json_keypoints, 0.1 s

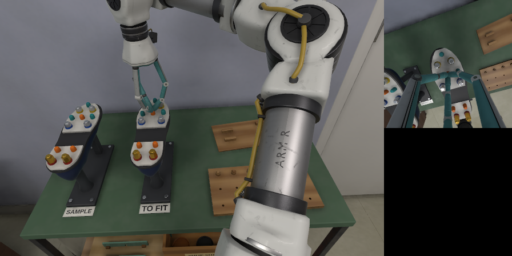R 628 -45 188, 0 0 -100, -74 -68 0, 0, tips 0 -6 199, 5 2 200, -5 2 200. Base. Camera 87 -177 590, 74 3 -67, -2 -100 -6
{"arm": {"points": [627.7, -45.7, 307.8, 635.2, -38.5, 187.8, 620.5, -52.0, 187.7], "thumb": [0.0, -6.4, 199.3], "index": [5.0, 2.0, 200.3], "middle": [-4.7, 2.3, 199.8]}, "base": [0.0, 0.0, 0.000]}

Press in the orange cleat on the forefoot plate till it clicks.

{"arm": {"points": [628.6, -45.7, 300.7, 636.1, -38.5, 180.8, 621.4, -52.0, 180.7], "thumb": [0.0, -2.2, 197.8], "index": [-2.5, -1.2, 197.2], "middle": [1.1, -1.6, 197.5]}, "base": [-0.1, 0.0, 0.000]}
